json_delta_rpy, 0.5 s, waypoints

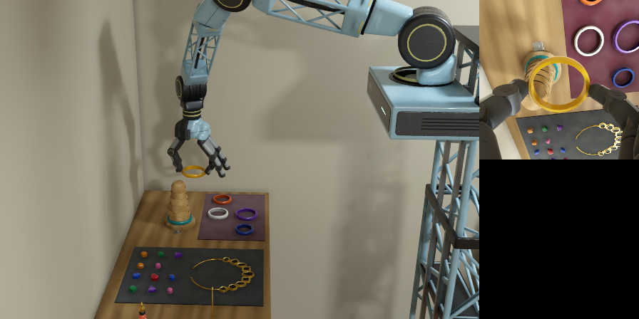R 684 -365 191, -1 1 -100, -98 18 1, 75, tips 0 -51 176, 30 106 171, 0 48 178, -30 103 172. Camera 472 1618 1059, 3 -92 -39, -100 -3 0

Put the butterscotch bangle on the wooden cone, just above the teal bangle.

{"arm": {"position": {"x": 49.5, "y": 35.9, "z": -5.1}, "rotation": {"roll": -0.2, "pitch": -0.3, "yaw": 13.3}, "grip": 0.40, "thumb": {"thumb_x": 0.0, "thumb_y": 4.2, "thumb_z": 0.4}, "index": {"index_x": 0.0, "index_y": -0.1, "index_z": 0.1}, "middle": {"middle_x": 0.0, "middle_y": -7.2, "middle_z": -0.5}, "ring": {"ring_x": 0.0, "ring_y": -0.4, "ring_z": 0.2}}}
